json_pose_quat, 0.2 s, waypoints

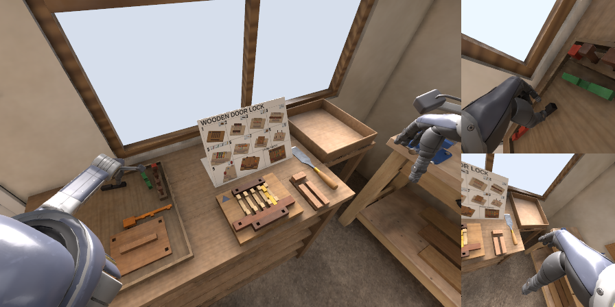R 530 -239 409, 0 0 -100, 100 0 0, 96, tips 15 -12 123, 21 106 124, 4 106 125, -13 107 122, -28 104 102. L 441 641 56, -13 27 -95, -83 -55 -5, 11, tips 15 -28 124, 15 -65 126, 6 -44 75, -10 -40 66, -21 -40 59. Base. Head 20 45. Camera 110 28 729, 66 24 -71, 34 -94 0
{"right": {"position": [0.530, -0.239, 0.409], "rotation": [0.000, -0.707, -0.707, 0.001], "gripper": 0.096, "thumb": [0.015, -0.012, 0.123], "index": [0.021, 0.106, 0.124], "middle": [0.004, 0.106, 0.125], "ring": [-0.013, 0.107, 0.122], "little": [-0.028, 0.104, 0.102]}, "left": {"position": [0.441, 0.641, 0.056], "rotation": [0.092, -0.873, 0.464, 0.121], "gripper": 0.011, "thumb": [0.015, -0.028, 0.124], "index": [0.015, -0.065, 0.126], "middle": [0.006, -0.044, 0.075], "ring": [-0.010, -0.040, 0.066], "little": [-0.021, -0.040, 0.059]}, "base": [0.000, 0.000, 0.000], "head": [0.342, 0.788]}

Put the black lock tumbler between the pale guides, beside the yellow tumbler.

{"right": {"rotation": [0.001, -0.707, -0.707, 0.000]}, "left": {"position": [0.440, 0.640, 0.050], "thumb": [0.015, -0.029, 0.124], "index": [0.015, -0.064, 0.126], "little": [-0.022, -0.040, 0.059]}}
